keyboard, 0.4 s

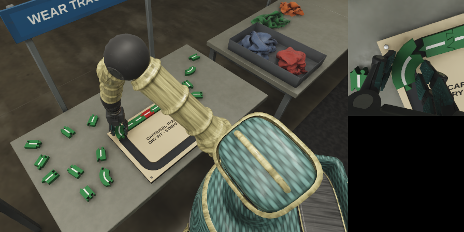R -276 1019 735, 0 100 0, 99 0 15, 51. Base. Camera 1090, 0 78 63, 100 0 0

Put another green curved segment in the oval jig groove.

> d8 f5 w3 e10 x9
